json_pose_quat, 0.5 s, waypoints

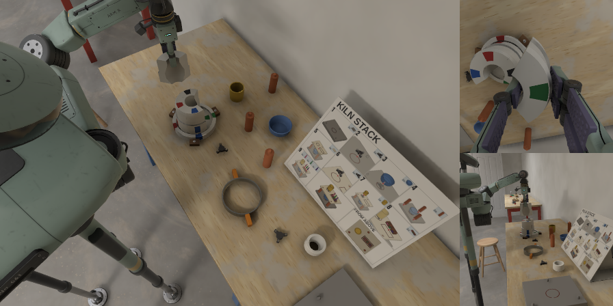R 628 141 1067, 1 0 -100, 56 83 1, 36. Base. Camera 121 -485 1788, 41 30 -86, 62 -79 1
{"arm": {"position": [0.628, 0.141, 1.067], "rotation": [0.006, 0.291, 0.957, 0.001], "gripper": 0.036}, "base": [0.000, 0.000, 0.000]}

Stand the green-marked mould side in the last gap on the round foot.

{"arm": {"position": [0.632, 0.087, 1.068], "rotation": [0.009, 0.673, 0.740, 0.002], "gripper": 0.001}}
